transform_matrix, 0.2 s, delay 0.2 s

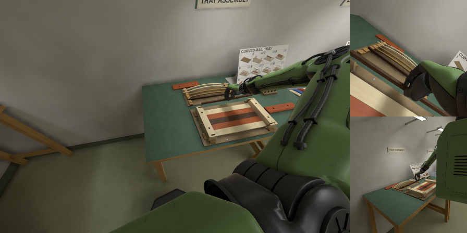R 511 -573 98, 7 -4 -100, 98 -19 8, 4, tips 15 39 124, 24 57 125, 6 57 125, -10 38 59. Base. Head -23 52. Camera 119 -30 624, 57 -24 -78, -39 -92 0
matrix: 0.188 0.980 0.072 0.511 0.982 -0.185 -0.040 -0.573 -0.026 0.078 -0.997 0.098; gripper: 0.004; thumb: 0.015 0.039 0.124; index: 0.024 0.057 0.125; middle: 0.006 0.057 0.125; ring: -0.010 0.038 0.059
base: 0.000 0.000 0.000
head: -0.399 0.899

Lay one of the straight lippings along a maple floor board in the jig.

matrix: 0.187 0.980 0.062 0.506 0.982 -0.185 -0.044 -0.574 -0.031 0.069 -0.997 0.092; gripper: 0.000; thumb: 0.016 0.050 0.120; index: 0.023 0.051 0.123; middle: 0.005 0.052 0.122; ring: -0.010 0.038 0.058
